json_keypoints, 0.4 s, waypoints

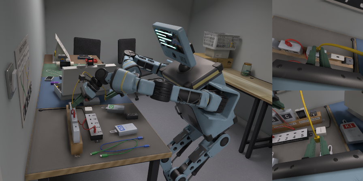R 575 -125 107, 87 0 -50, 1 -100 1, 15. L 787 35 146, 71 0 -70, 2 -100 1, 11. Base. Camera 874 1070 630, -35 -87 -35, -94 34 9
{"right": {"points": [471.6, -125.6, 167.0, 575.2, -107.6, 106.5, 575.6, -142.5, 107.0]}, "left": {"points": [702.3, 34.4, 230.3, 787.7, 19.2, 145.9, 787.2, 50.6, 145.6]}, "base": [0.0, 0.0, 0.000]}

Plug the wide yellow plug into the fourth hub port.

{"right": {"points": [471.8, -125.5, 167.0, 575.5, -114.9, 106.7, 575.8, -134.9, 107.0]}, "left": {"points": [702.3, 33.7, 220.1, 787.5, 24.0, 135.7, 787.2, 44.3, 135.5]}, "base": [0.1, 0.0, 0.000]}
